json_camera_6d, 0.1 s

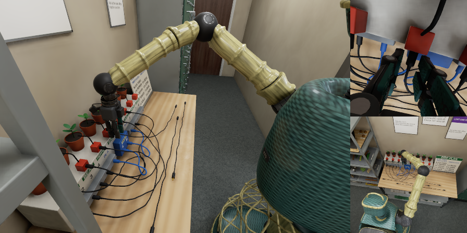R -270 70 734, -3 83 55, 13 -54 83, 28. Base. Camera 652, 3 -83 -55
{"arm": {"position": [-0.270, 0.070, 0.734], "rotation": [-0.991, -0.099, 0.087, 0.127, -0.544, 0.829], "gripper": 0.028}, "base": [0.000, 0.000, 0.000]}

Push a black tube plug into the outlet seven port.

{"arm": {"position": [-0.267, 0.065, 0.731], "rotation": [-0.991, -0.096, 0.088, 0.126, -0.544, 0.829], "gripper": 0.028}, "base": [0.000, 0.000, 0.000]}
